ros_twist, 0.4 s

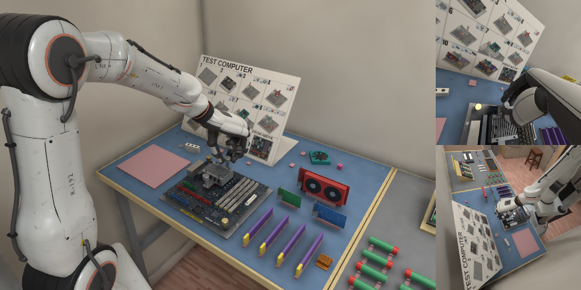R 567 216 76, -1 1 -100, 98 -21 -1, 15, tips 21 46 177, 34 81 179, 9 83 178, -14 57 94, -30 55 85. Base. Camera 65 -424 667, 49 67 -56, 79 -61 -4

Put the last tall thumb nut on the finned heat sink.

twist: {linear: {x: 0.003, y: 0.003, z: 0.001}, angular: {x: -0.01, y: -0.01, z: -1.77}}
gripper: {position: 0.000}
thumb: {thumb_x: 0.006, thumb_y: 0.051, thumb_z: -0.016}
index: {index_x: -0.004, index_y: -0.019, index_z: -0.010}
middle: {middle_x: -0.002, middle_y: -0.025, middle_z: -0.011}
ring: {ring_x: 0.000, ring_y: 0.001, ring_z: -0.016}
little: {little_x: 0.003, little_y: 0.002, little_z: -0.014}
cmd_vel: {linear: {x: 0.000, y: 0.000}, angular: {z: 0.000}}
